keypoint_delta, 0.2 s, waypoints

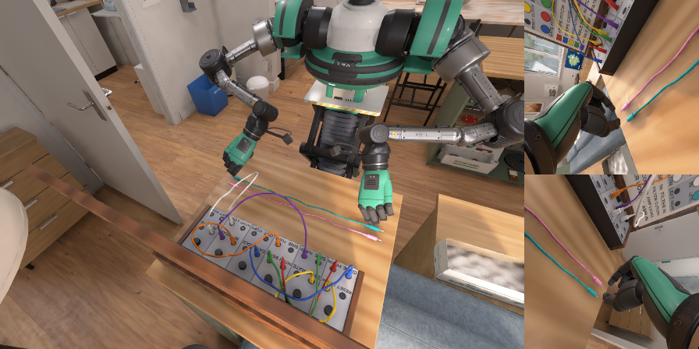R -133 573 554, -38 90 21, -47 0 -88, 8, tips 15 31 124, 16 63 125, 6 44 74, -10 40 66, -22 39 59. L 258 572 346, 38 90 -20, 48 0 88, 7, tips 15 -31 124, 15 -62 125, 7 -44 75, -10 -40 66, -21 -39 59. Base. Camera 635, -6 73 68, 100 8 0

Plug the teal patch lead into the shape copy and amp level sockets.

R499501501503500504499501496t500500500i500500500m500500500r500500500l500499500 L500500500502500504498499496t500500501i500500500m500500500l499500500 B500500500
